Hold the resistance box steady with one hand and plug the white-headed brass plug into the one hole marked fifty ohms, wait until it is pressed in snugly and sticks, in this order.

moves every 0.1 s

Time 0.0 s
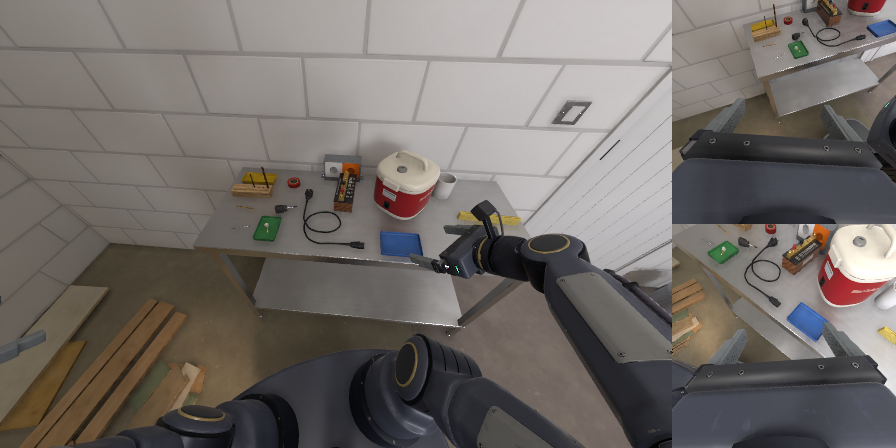C548 R561604330464566566580485559110e557540223 L373594285529557577588515456110e428532231

hold
R501500500 B504501494
B515504480
L500500502 B528508463
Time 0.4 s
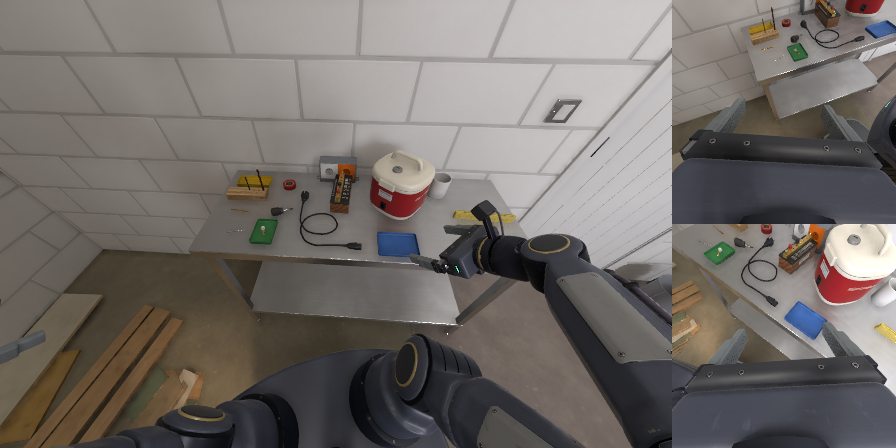C548 R561604331464565566580485558110e557540223 L372594285529557577588515456110e428532230

B539511449
B546512439
B547512438
B540511447
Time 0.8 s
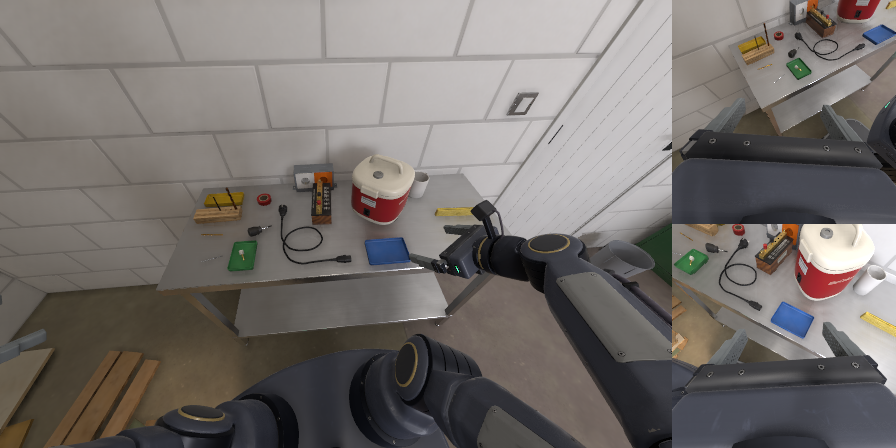C549 R561605330464566566580485559110e559540221 L373594285529557576588514455110e430532227

B530508460
B517505477
hold
hold
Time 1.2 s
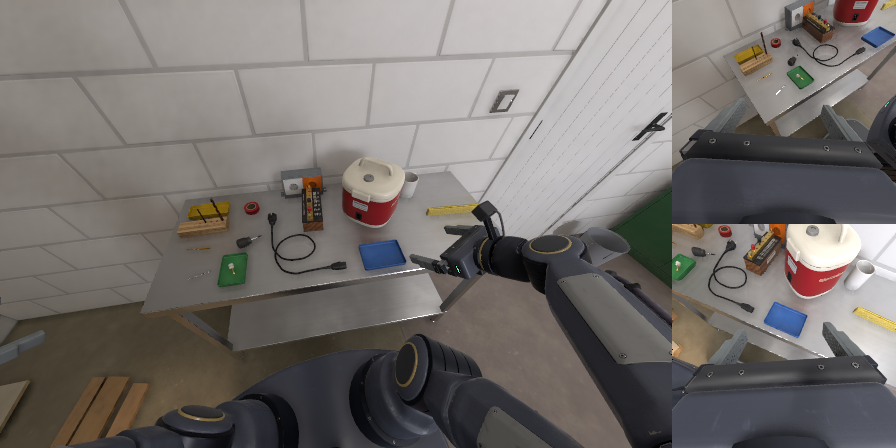C548 R561604330464566566580485558110e557540222 L373594285529557577588515455110e428532231

hold
hold
hold
hold
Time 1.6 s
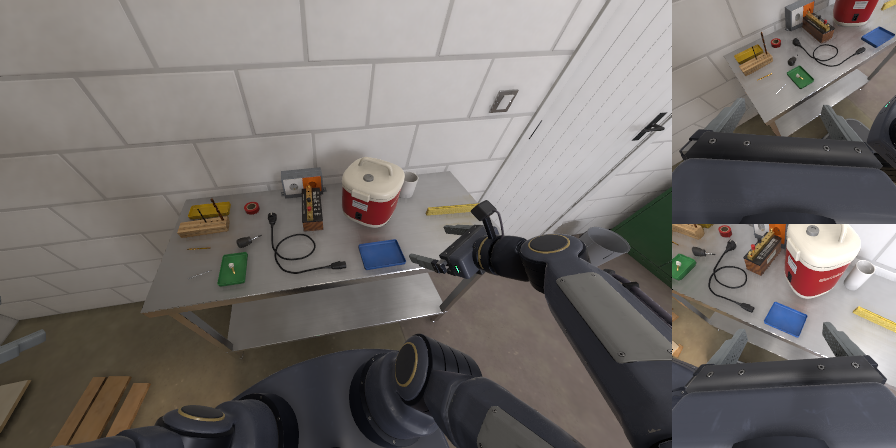C548 R561605330464566566580485558110e557540222 L373594285529557577588515456110e428532231

hold
R492503507500501500500 L506506509497498500460
R481507516500502501500 L512513521492495499460
R471511526500504502500 L518520532486492498460
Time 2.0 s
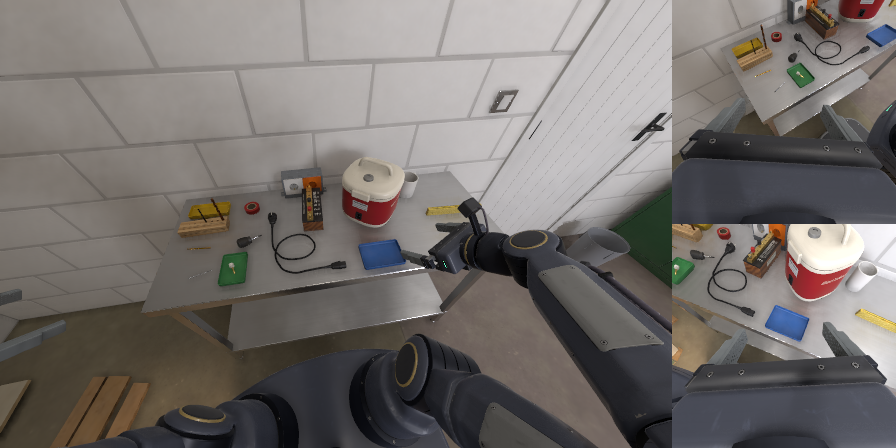C548 R556606335465566567581486557110e558539225 L376598291526563573591510459110e430531231

R464514532501506502500 L522525538481489498500
R457516537501508503500 L524528541477486498500
R456517537501509503500 L524528539475484498460
R464514530502507503500 L519522531478486498460
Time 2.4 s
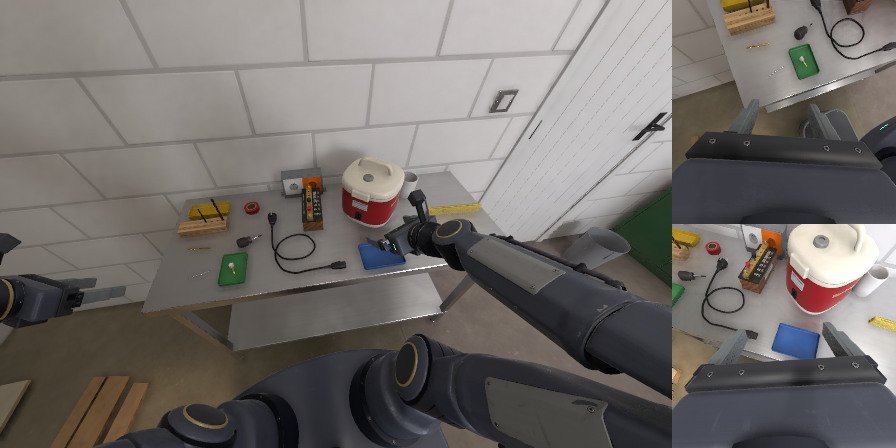C548 R538614350470564571587489547110e566534241 L386610307516583553597496476063e431531229

R475509521502505502500 L512515520484490498460
R479507517501505502500 L510511515487492498472
R480507517501505502500 L510511514488492499500
R480507517501505502500 L510511515488492499500
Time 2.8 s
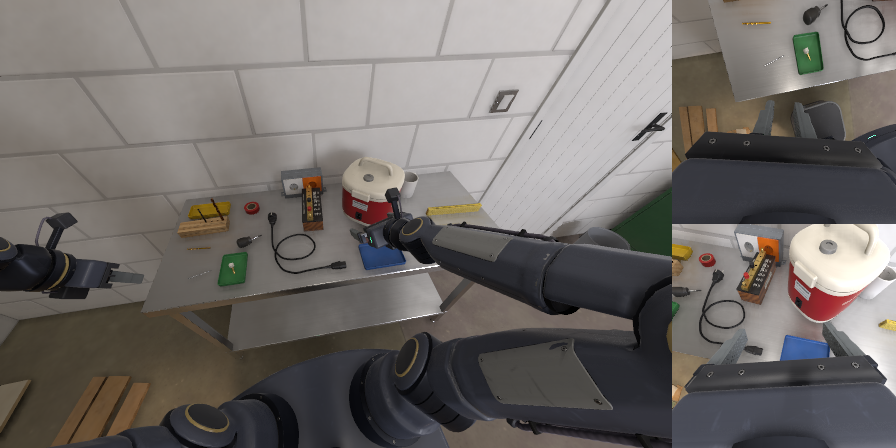C548 R530617358474562574591490540110e568531257 L390615314512592537599491490027e424533232

R481506517501504502500e513502539 L510511515488492498500
R481506516501504502500e536512548 L510511514488492498500
R481506515501504502500e549523557 L511511513488492499500
R483507515501505502500e541528560 L511510513488493499500
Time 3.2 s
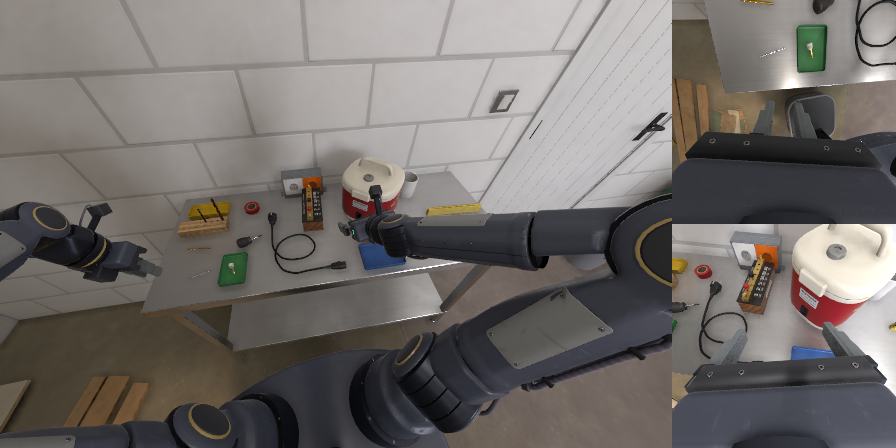C548 R522620365477561576594492534110e580536277 L394620321511597521599488503027e415536238

R483508514501504502500e525527557 L510510513488493499500
R483507513501504502500 L509510511489493499500
R485506511501504501500 L508509510491494498500e496505527
R487506510500504501500 L508509509491494498500e507501532
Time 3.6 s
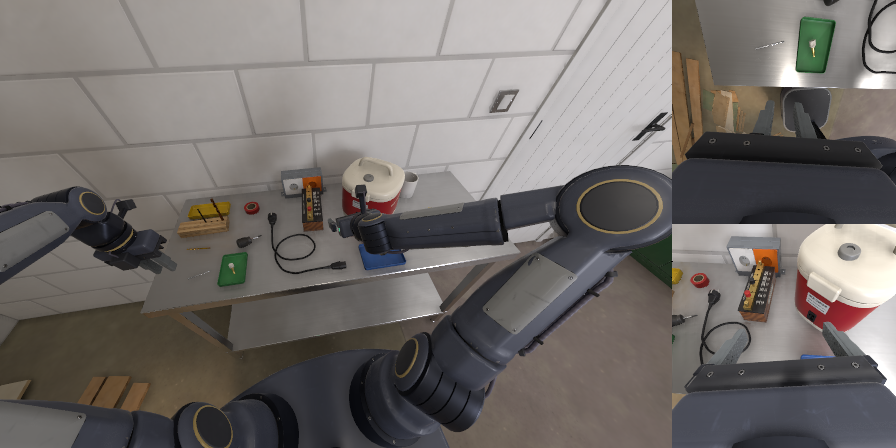C549 R515624371481560578596494528110e588546298 L398625326512599507598487514027e409540249

R487506511500503501500 L509508510491494499500e516498536
R486506512501503501500 L509508510490494499500e520498539
R484508514501504502500 L510509512489494499500e524501544
R479511518501505502500 L512514517486492499500e531508557
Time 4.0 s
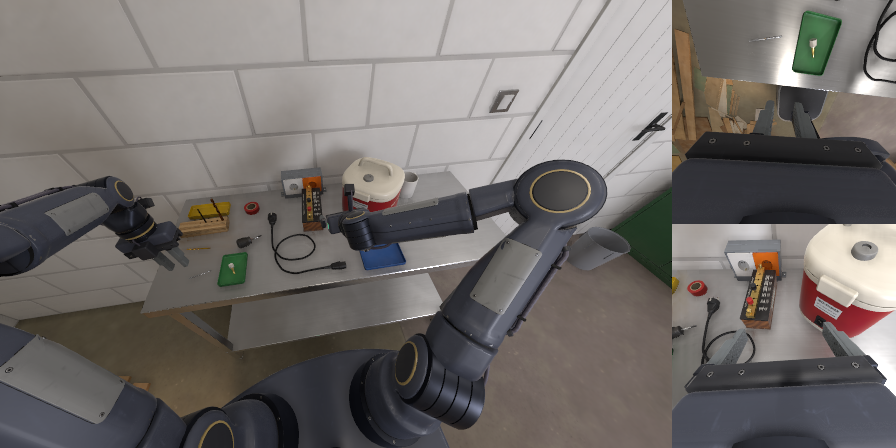C548 R508627377484559579597496523110e585553312 L402629331514599492596488526027e417540265

R473515522501506502500 L516518522483490498500e540517570
R470517525501506502500 L518520525482489498500e544529574
R469519525501506502500 L519523527482489499500e545542574
R469520525501505502500 L520526528483489499500e544557572
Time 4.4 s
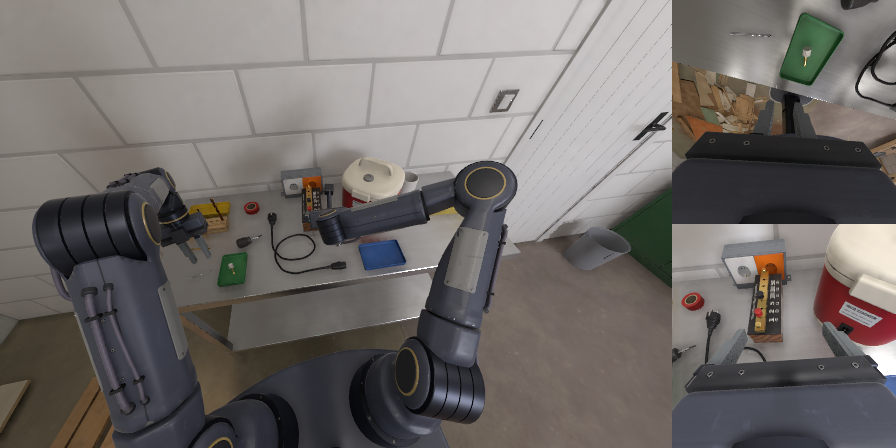C549 R495635387490558581599498514110e573566330 L409638342520593469590495543027e434551294

R470522523501504502500 L519529527486491499500e539564562
R474524521 L517531525490494499500e530564547
R482523514500501501500 L512528517495497499500e517549530
R489520507 L508524509e508532517
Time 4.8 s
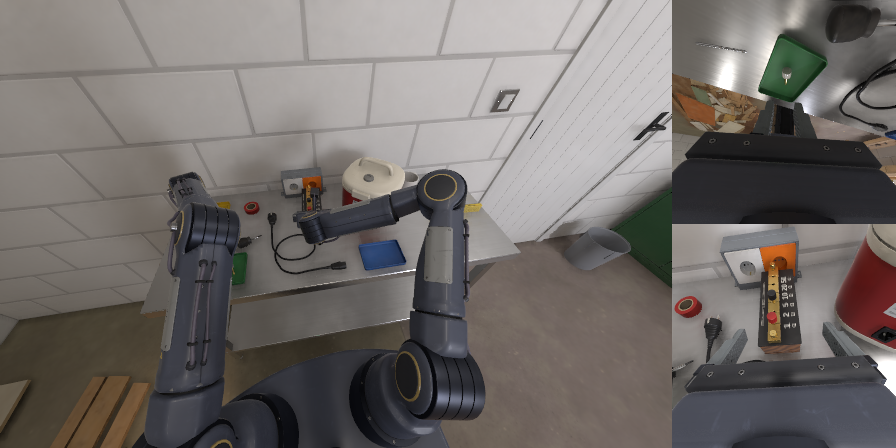C549 R486646395492558581599500510110e562577339 L416650351523588459587500550027e448575314

R495511502 L503514503
R499504500 L500506500
hold
hold
hold
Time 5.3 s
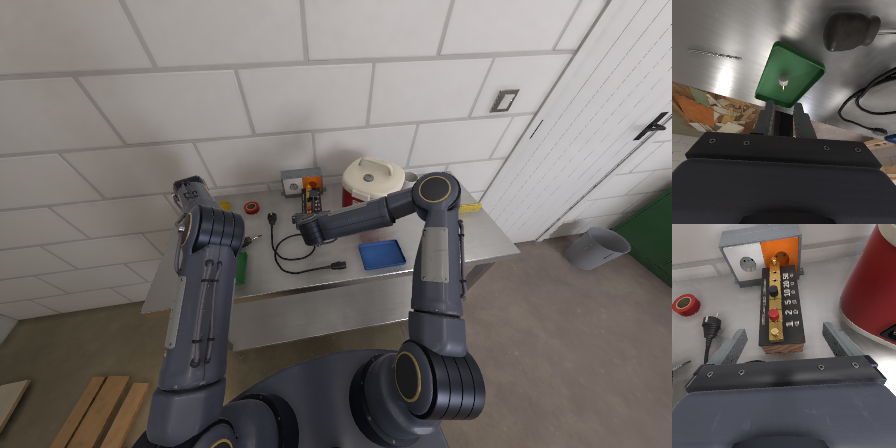C549 R485647396491558581599500511110e560580341 L416653352524588459587500550027e449579316

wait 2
L500498498
R500498498
hold
R500499499
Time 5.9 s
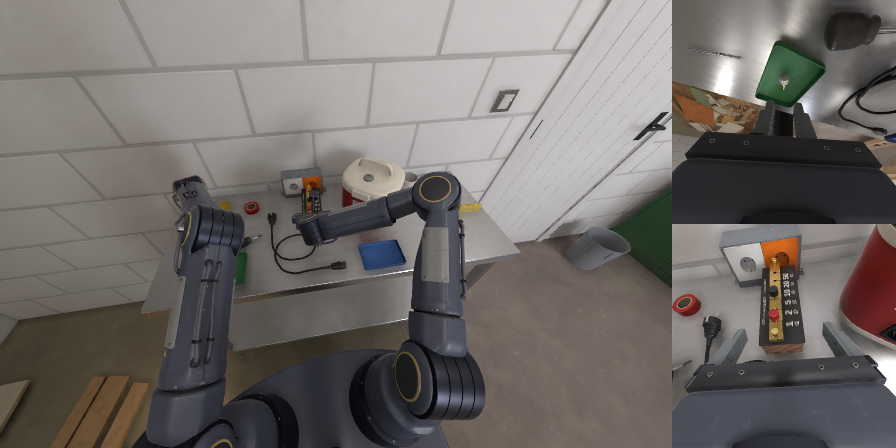C549 R485647396491558581599500511110e560579341 L416653352524588459587500550027e449578316

hold
R500502500 L500502499
R499508501 L499507499500499500500
R497515503 L499513499
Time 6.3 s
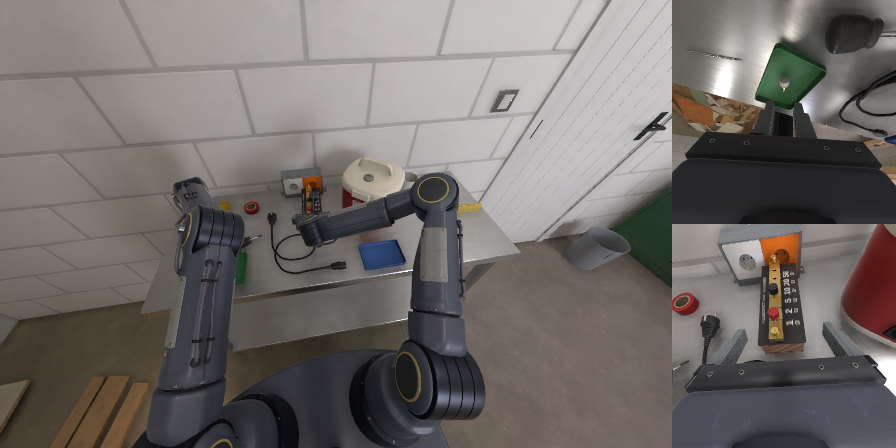C549 R485650397491558581599500511110e560580341 L416655352524588460586500551027e448579316

R496521506 L498518499500498500500
R496523508501501500500 L499520500e498515506
R498522509 L500520499e500516507
R498519508 L500517499
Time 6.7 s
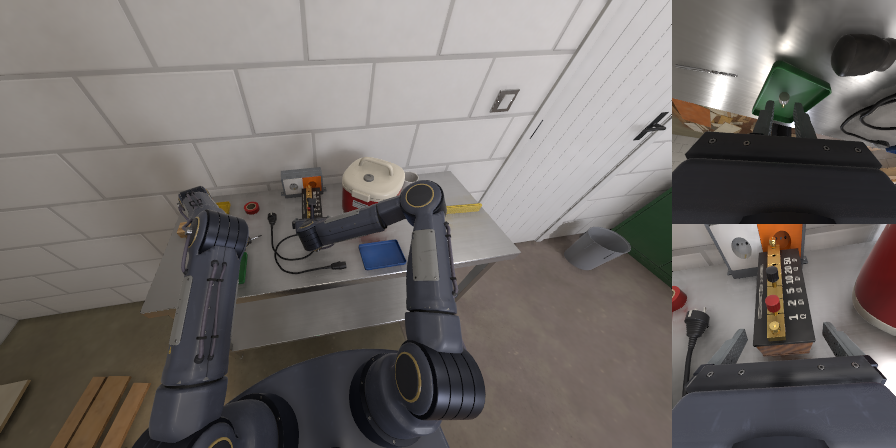C549 R483660400492557582600500510110e557588344 L416663352525588460585500552027e448584318

R500515507 L500513499
R499510504 L500509499
R500504502 L500504499
hold
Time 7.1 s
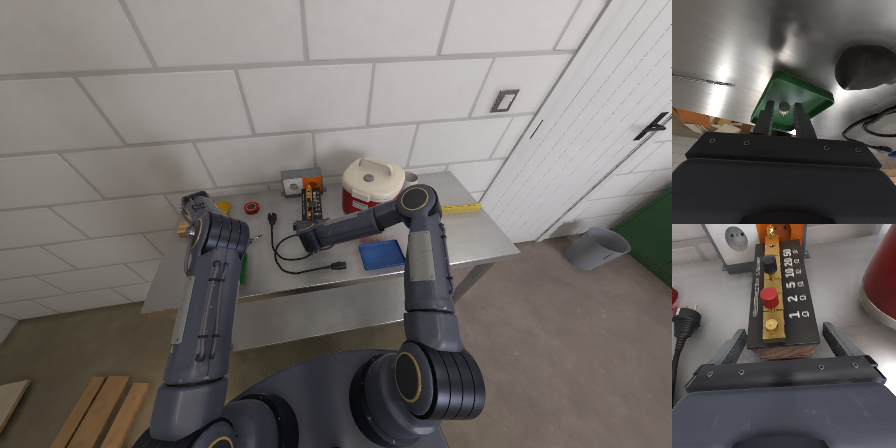C549 R483663402492557582600500510110e555591346 L415667352525588460585500552027e448586319

hold
R501499499500500500460 L501500498500500500472
R501499499500500500460
R500499499500500500460 L501500498
hold
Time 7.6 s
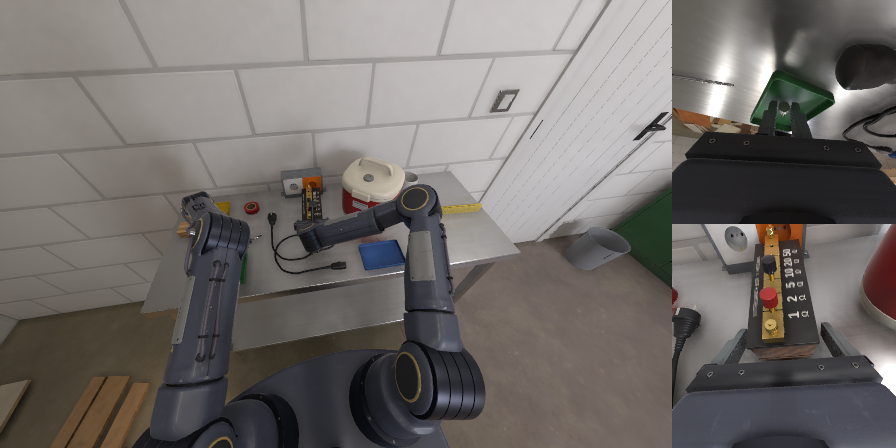C549 R483663402492557582600500510097e556591345 L416667352525588460585500552015e448586319

R500499499500500500463
hold
hold
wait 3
L502487501
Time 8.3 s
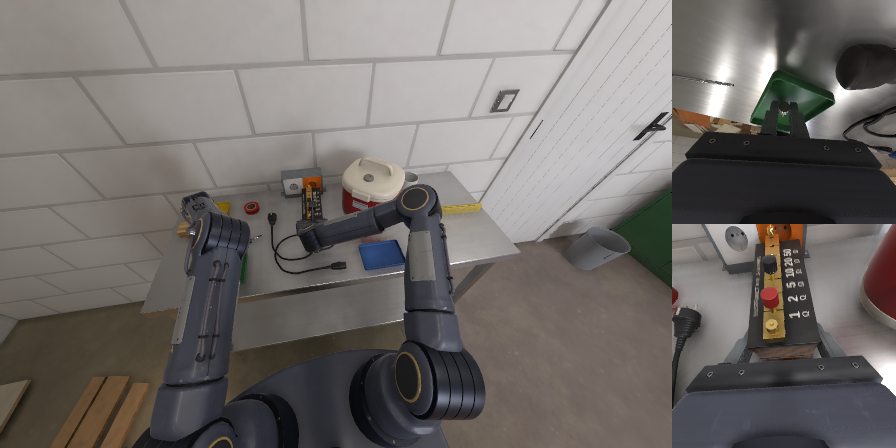C549 R483663402492557582600500510080e556591345 L416667352525588460585500552014e448586319

L505474506501500499500e503495498
L512465516506504497500
L519464526511510495500
L525465535518515493500
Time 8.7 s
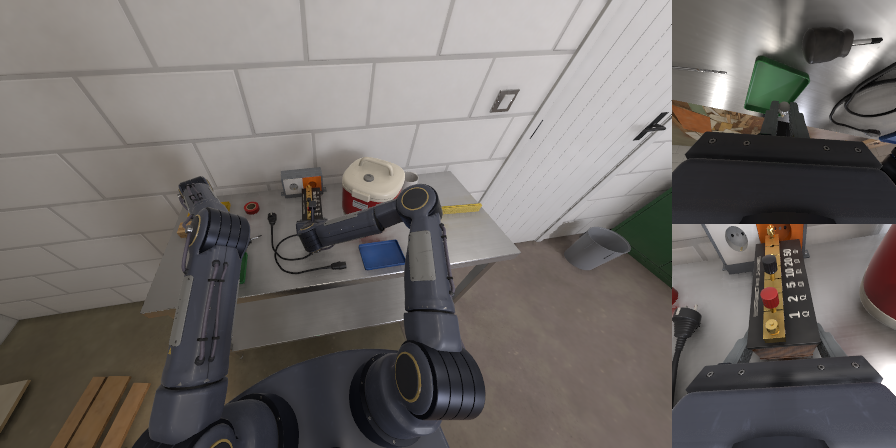C549 R483663402492557582600500510080e556591345 L420654359526590466589492546014e450581317

L526471538523518491500
L528475540527521490500
L527480539529522491500
L527483539530521493500
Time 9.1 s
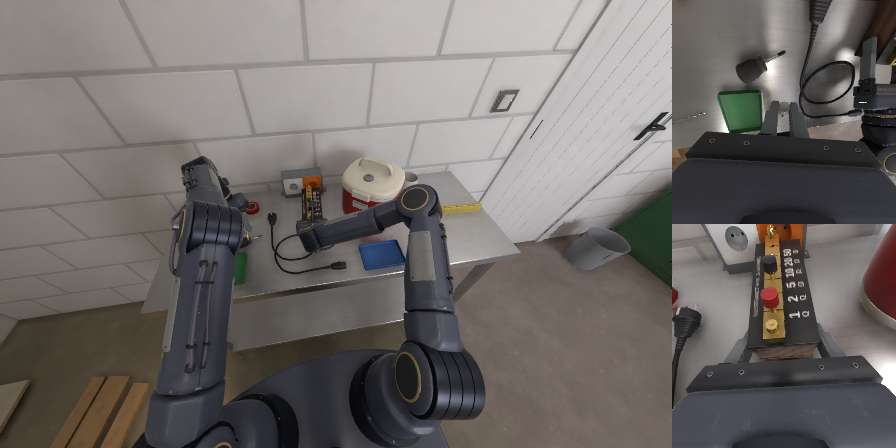C549 R483663402492557582599500510080e556591346 L432644375532594491595469511014e451572313

L527484539531520494500e505487492
L527485539532519495500e504489493
L527487539533518497500e502490494
L527488541533517498500e500493496
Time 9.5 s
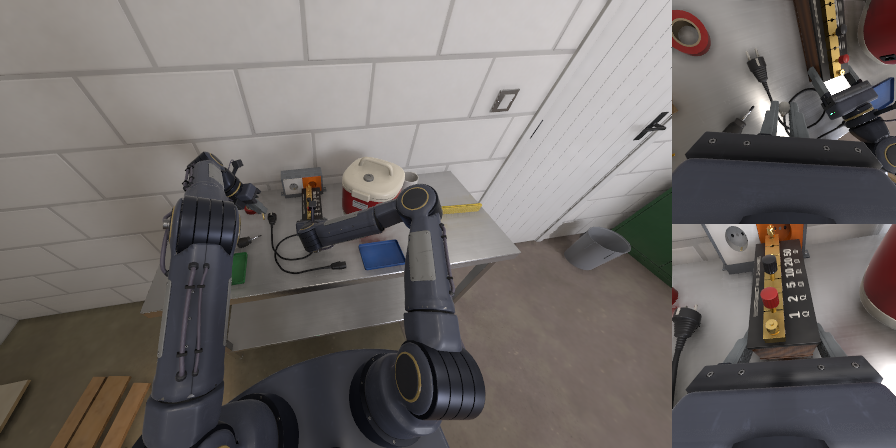C549 R483663402492557582599500510080e556591345 L443637392541588524589467468014e453566310

L529489543534515500500e499497499
L529492543532512501500e500503502
L530494543530510502500
L528499540523506502500
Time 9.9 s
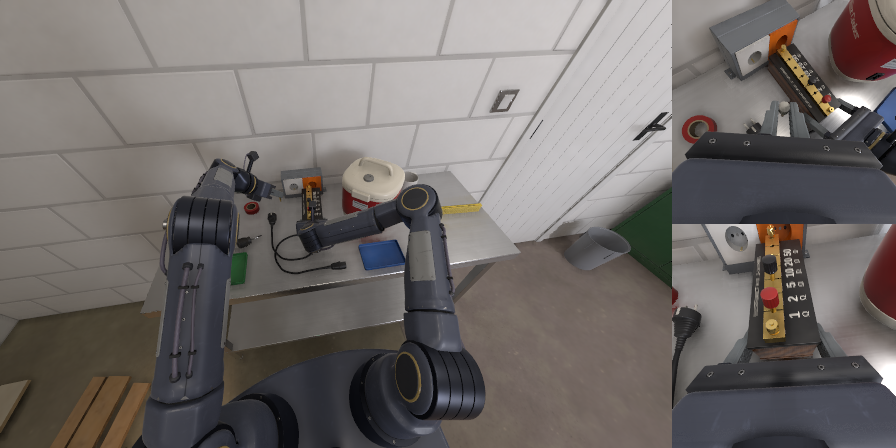C549 R483664402492557582599500510080e556591346 L456634411548571552580490441014e453567310

L524505534515503501500
L517512523508502501500
L510515513
L504511505
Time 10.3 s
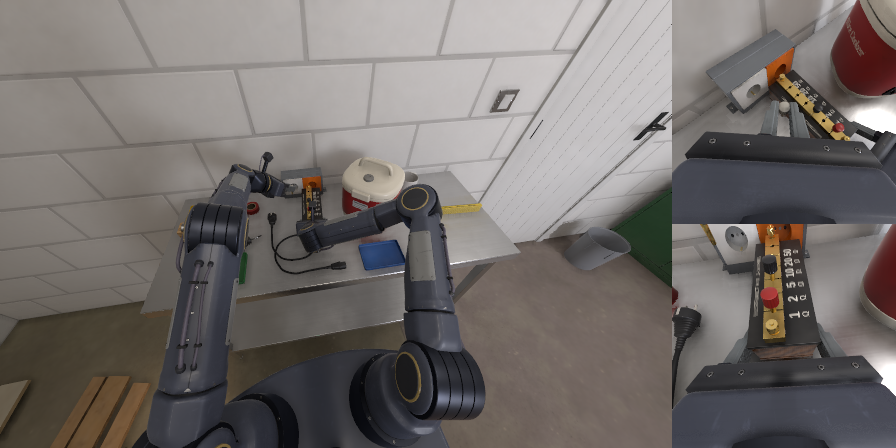C549 R483664402492557582599500510080e556591345 L464638422549563560578500437014e453575314

hold
hold
hold
hold
L505500503
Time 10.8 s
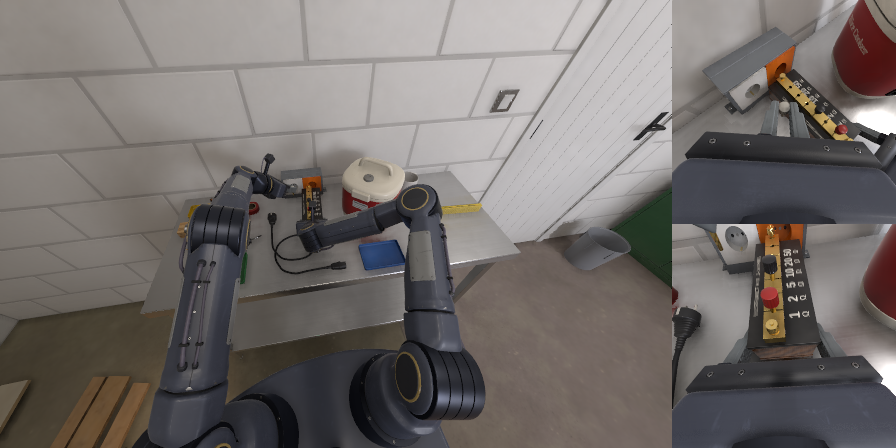C549 R483664402492557582599500510080e556591345 L464639423549563560578500437014e453576315

L512500509
L518500515
L521500518
L522502518
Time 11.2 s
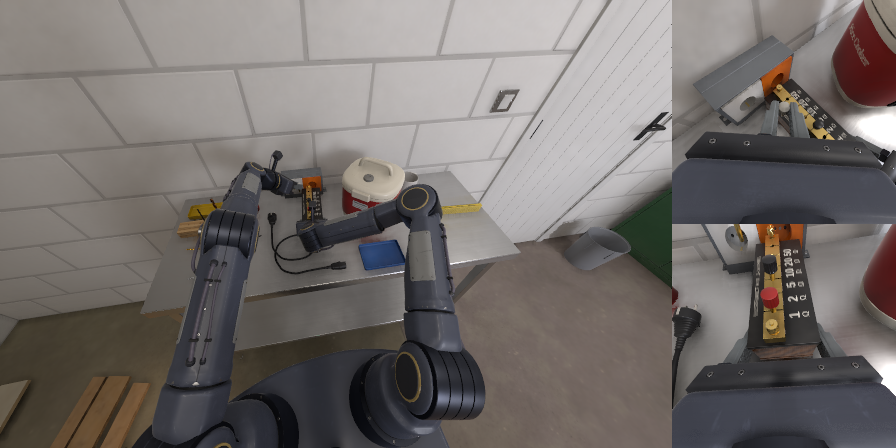C549 R483664402492557582599500510080e556591345 L471640429549564560578500437014e456584318

L520503516
L516506512
L510508506
L505507502
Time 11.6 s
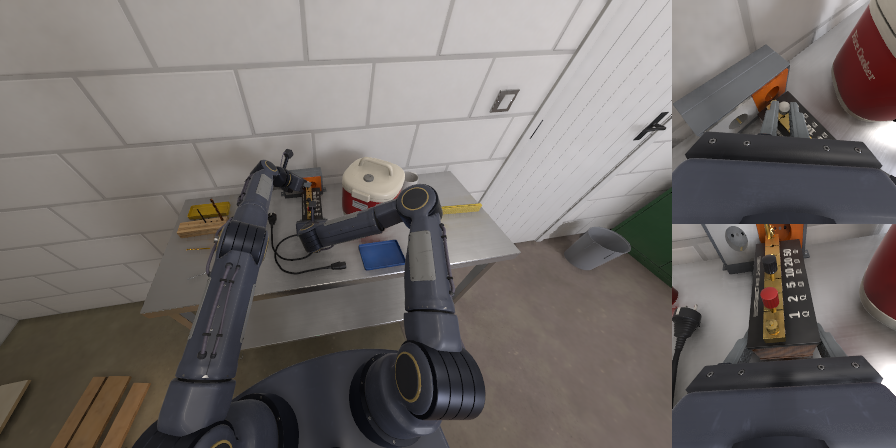C549 R483664402492557582599500510080e556591345 L478643434548564560578500437014e456595321

L502504500
L500503498
L499503498
L500503498
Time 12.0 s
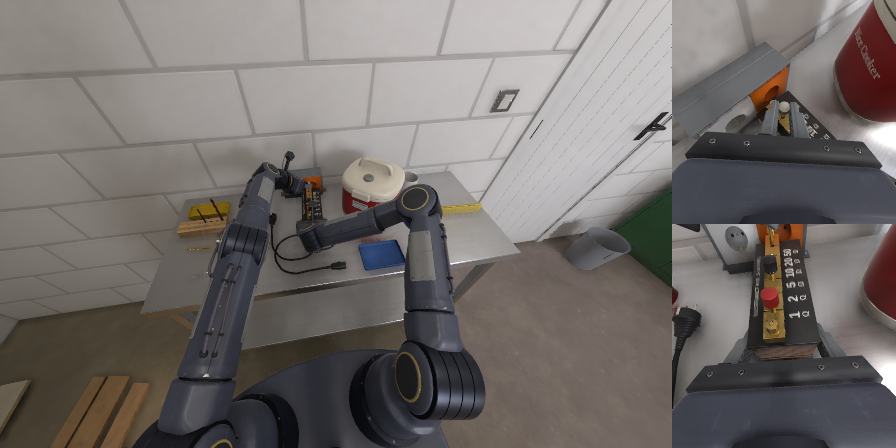C549 R483664402492557582599500510080e556591345 L478644435549563560578500437014e456597322

L500504497
L500503497
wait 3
L500504497
hold
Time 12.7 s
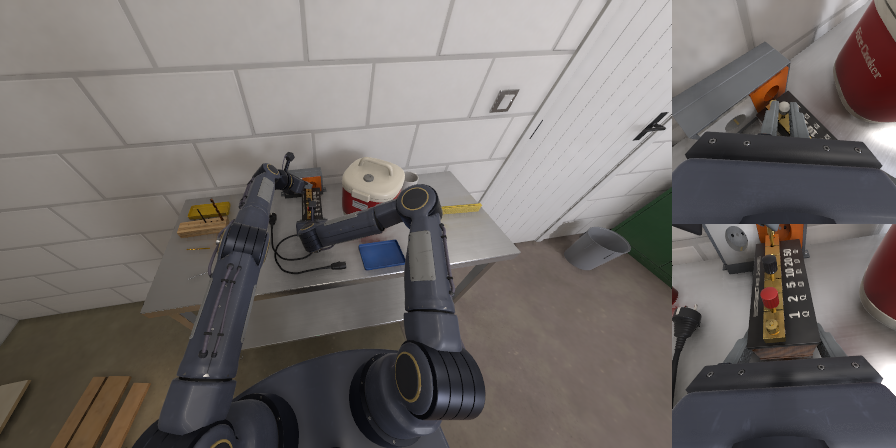C549 R483664402492557582599500510080e556591346 L478645435549563561578500437014e456597322

L500505498
L500505497
L500505496
hold
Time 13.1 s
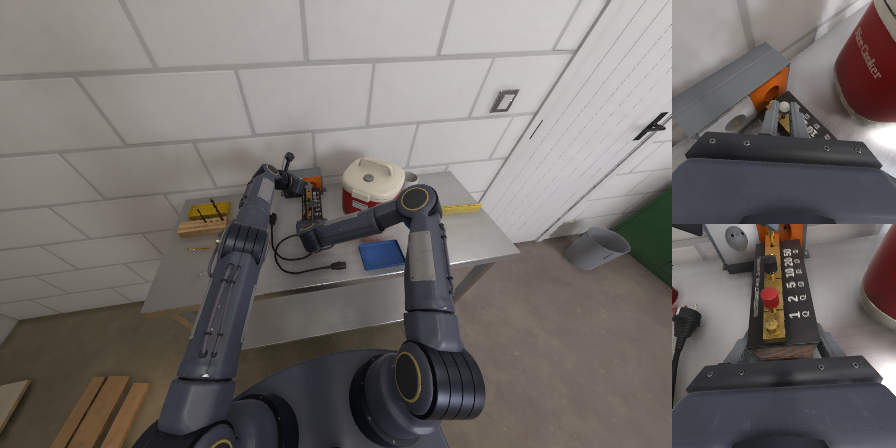C549 R483664402492557582599500510080e556592346 L478645435549562561578500437014e456596322

L499504497
L498505498
L499505498
L500504498
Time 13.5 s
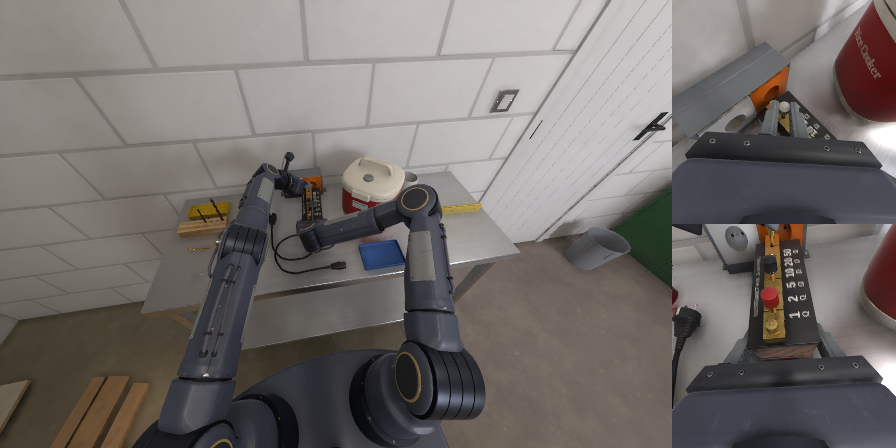C549 R483664402492557582599500510080e556592346 L478645435549563561578500437014e455597322

hold
L500505499
L501504498
hold
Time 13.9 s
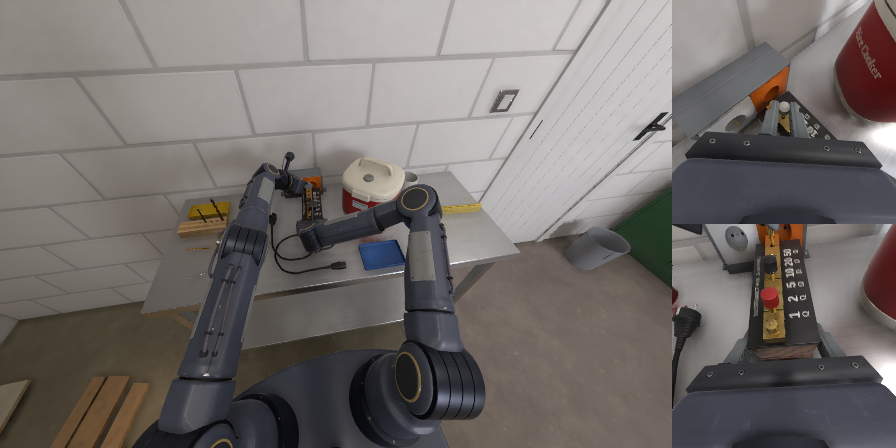C549 R483664402492557582599500510080e556592346 L478645435549563561578500437014e455598322

L502504497
L502504496
L501504495
L500504494
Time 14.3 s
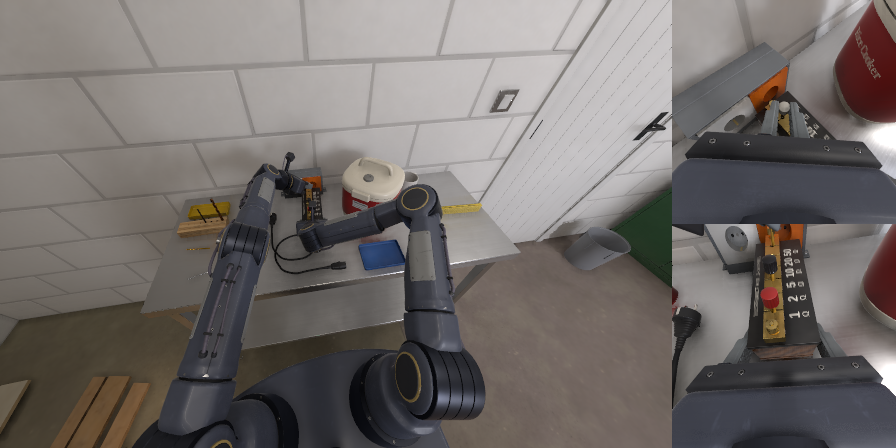C549 R483664402492557582599500510080e555591346 L478645435549562561578500437014e456596322

hold
L498504496
L497504496
L496505497
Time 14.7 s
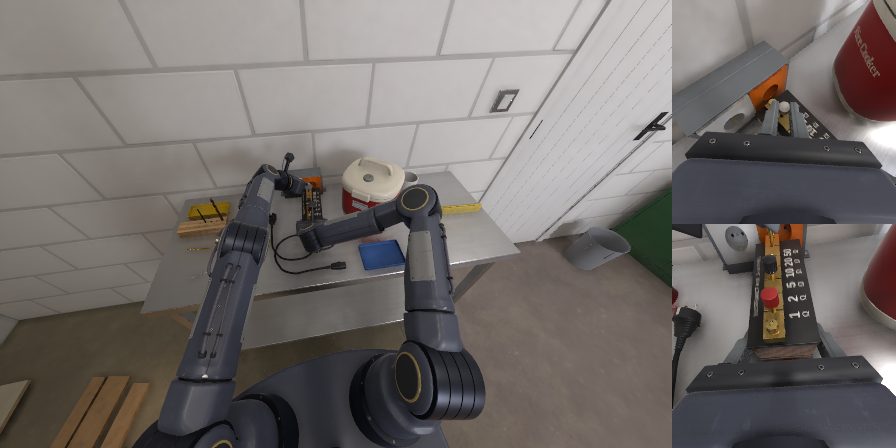C549 R483664402492557582599500510080e555591346 L478646434549563560578500437014e456595321

hold
L499500498
L500500498
L500502498500500500500
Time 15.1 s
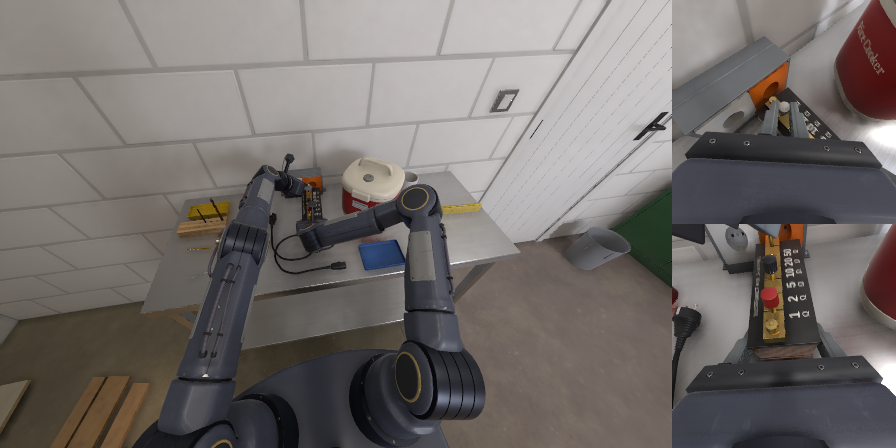C549 R483663402492557582599500510080e556591345 L478646434549563560578500437014e456596322

L500505498
L500506498499500500500
L500506498
L499507497
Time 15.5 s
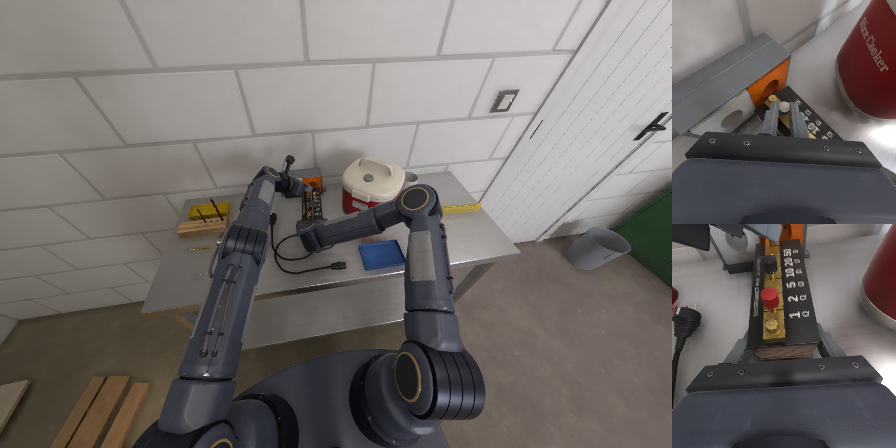C549 R483664402492557582599500510080e556591346 L478648435549563560578499437014e456598322

L499509497
L499511497499500500500
L500513497
L500514497498500500500
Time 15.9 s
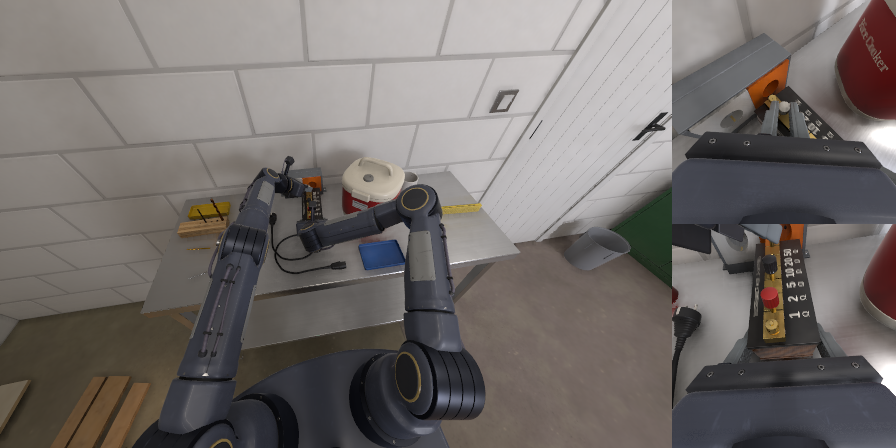C549 R483664403492557582599500510080e556592346 L478648435550562561578499437014e455598322

L500514497
L499515496498500500500
hold
L500516496498500500500
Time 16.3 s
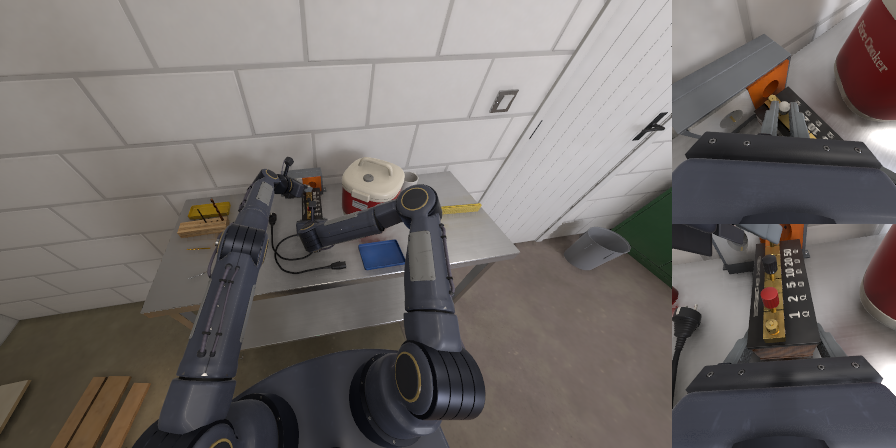C548 R483664403491557582599500510080e555592346 L478648435551561561578499437014e455598323

hold
R500500500500500500500 L500500499500500500500
L500500499499500501500
hold
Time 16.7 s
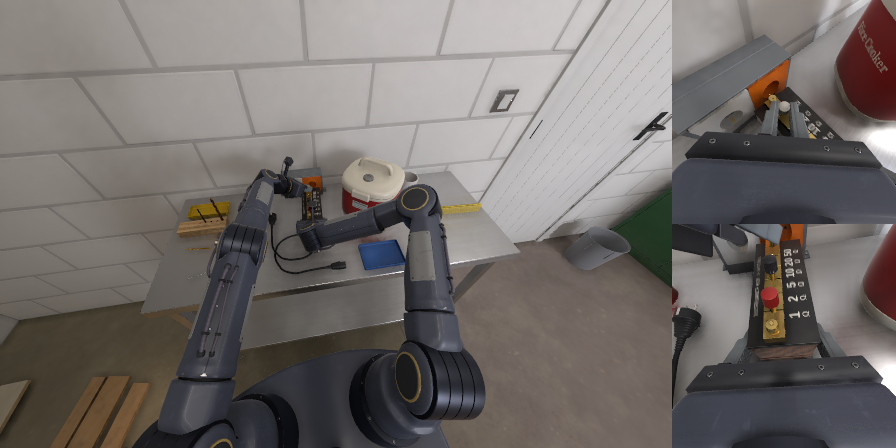C549 R483663403491557582599500510080e555591346 L478648435551560561578499437014e455597322

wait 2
L500499498500500500506
hold
L500498498
hold
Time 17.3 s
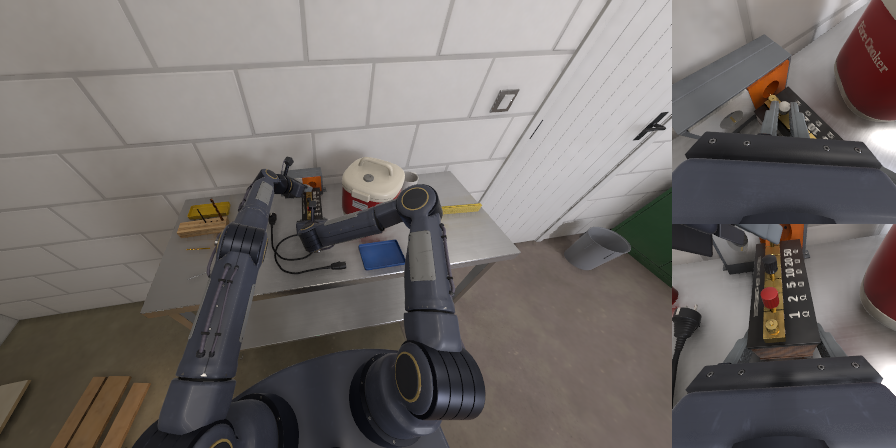C549 R483663402491557582599500510080e556591345 L478648435551561561578499437015e455597322

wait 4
L500497498
hold
hold
L500497498500500500500
hold
hold
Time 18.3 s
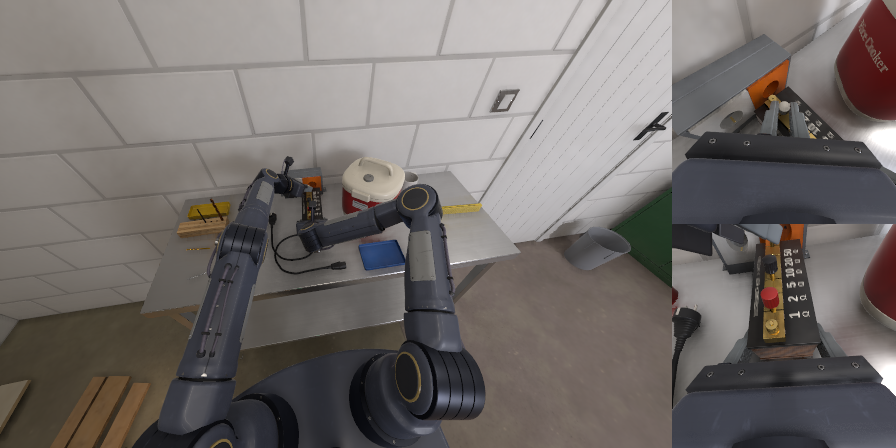C549 R483663402492557582599500510080e556591345 L478648435550561561578499437015e455597322

L500499498500500500500
hold
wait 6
L500499498500500500525
hold
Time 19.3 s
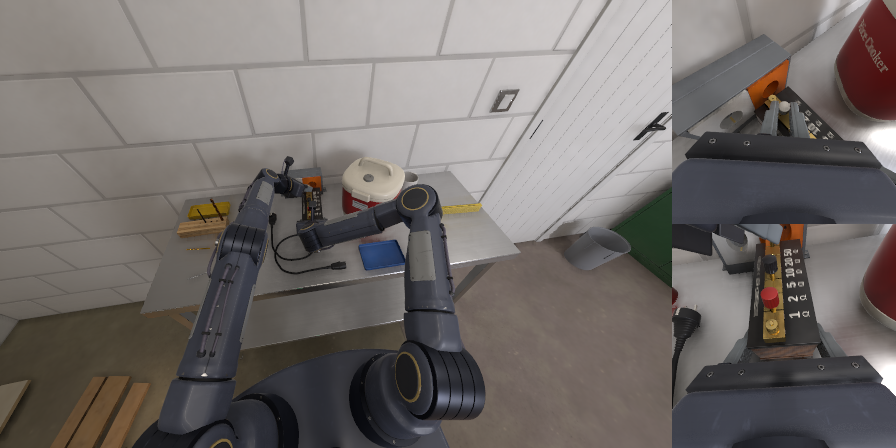C549 R483664402492557582599500510080e556591345 L478648435550561561578499437015e455597322

hold
hold
hold
hold
hold
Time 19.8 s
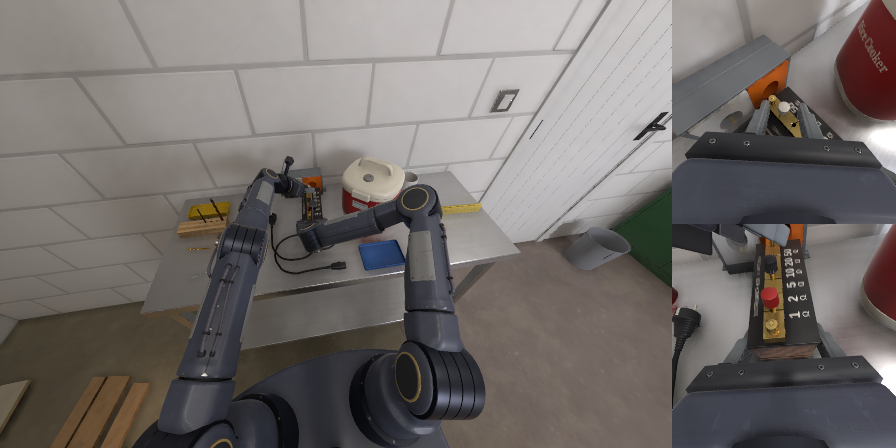C549 R483664402492557582599500510080e556591345 L478648435550561561578499437040e455598322

hold
hold
L500499497
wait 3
R500500499500500500524
hold
hold
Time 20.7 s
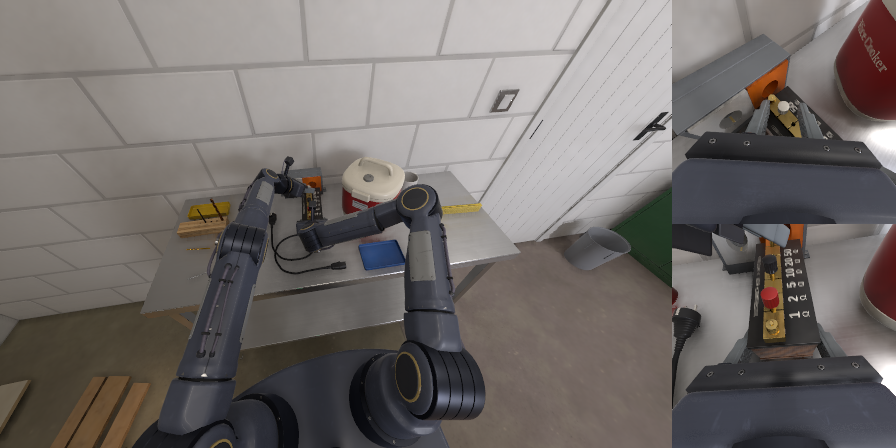C549 R483664402492557582599500510080e556591345 L478648435550561561578499437040e455597322

hold
hold
hold
hold
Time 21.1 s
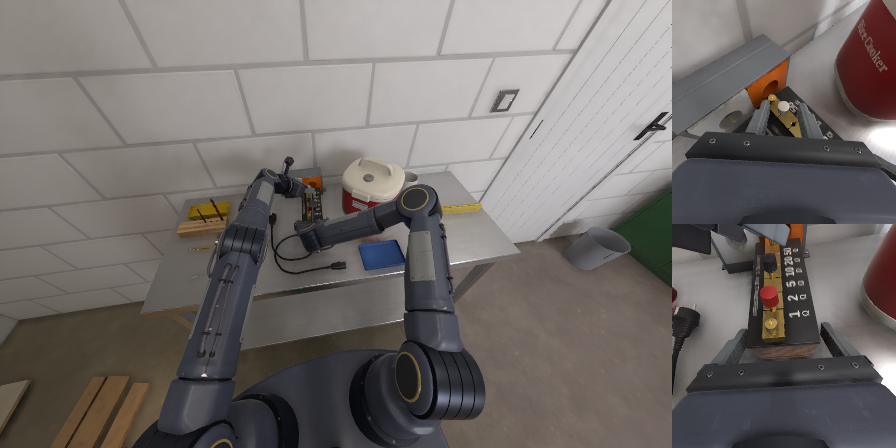C549 R483664402492557582599500510104e556592345 L478648435550561561578499437040e455597322

hold
R500496497 L498497497
R500488493 L495487494
R501478488 L493476489
R502469482 L490466485
